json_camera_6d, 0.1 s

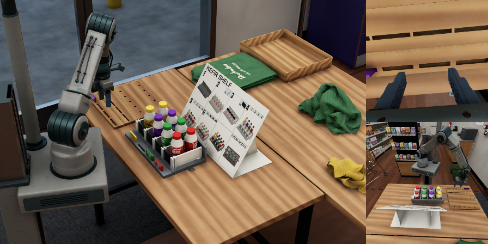R -342 -94 2525, 0 82 57, 52 49 -70, 60. Base. Camera 1438, 0 -82 -58
{"arm": {"position": [-0.342, -0.094, 2.525], "rotation": [0.855, -0.298, 0.425, 0.519, 0.487, -0.703], "gripper": 0.060}, "base": [0.000, 0.000, 0.000]}

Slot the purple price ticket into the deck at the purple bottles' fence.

{"arm": {"position": [-0.374, -0.121, 2.567], "rotation": [0.855, -0.299, 0.424, 0.519, 0.490, -0.700], "gripper": 0.060}, "base": [0.000, 0.000, 0.000]}
